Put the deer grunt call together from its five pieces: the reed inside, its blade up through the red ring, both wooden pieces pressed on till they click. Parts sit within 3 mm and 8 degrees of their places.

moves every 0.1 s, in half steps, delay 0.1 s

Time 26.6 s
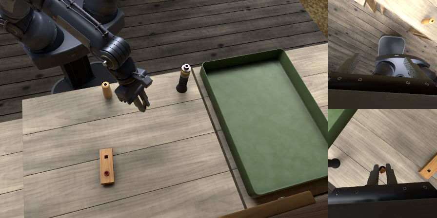C561 R499692356536591477446500416017e415609406 L491639451500600500423500436110e471596525

R571466582500488500500
R572464583500488500500
R571466582500488500500
R572466583501488498500
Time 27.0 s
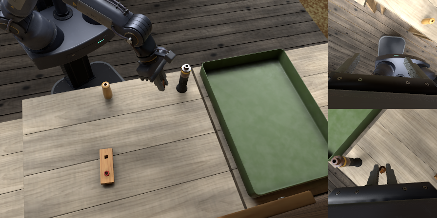C561 R516684375537591481454500411017e424612416 L491639451500600500423500436110e471596525

R571468582499490497500
R562476574498492499500
R551484562500492500500
R535496542
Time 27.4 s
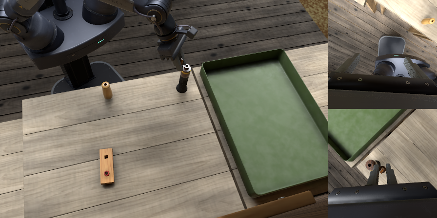C561 R529679390539591483460500408017e431616421 L491639451500600500423500436110e471596525

R521504523
R508506510
hold
hold
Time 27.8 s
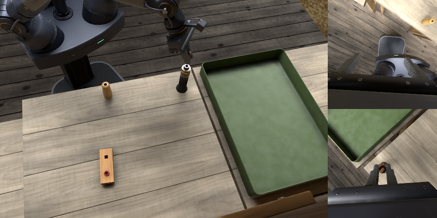C561 R535679396539591484462500408017e435620423 L491640451500600500423500436110e471596525

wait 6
R494498498
hold
hold
hold
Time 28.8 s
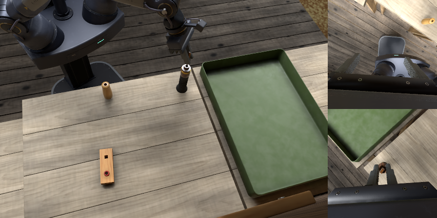C561 R535679396539591484462500408017e435620423 L491639451500600500423500436110e471596525

R497502501
R497508501
R497510501
R497510501
R496512499
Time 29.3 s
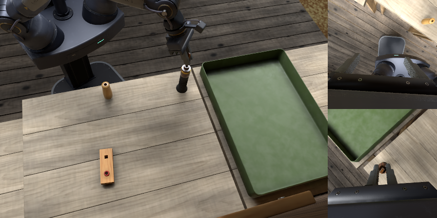C561 R535681396539591484462500408017e435620423 L491639451500600500423500436110e471596525

R496514499
R497510501
hold
hold
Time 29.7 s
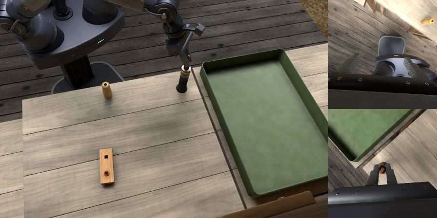C561 R535683396539591484462500408017e436620423 L491639451500600500423500436110e471596525

hold
R496508499
R496516499500500500522
R497512501
hold
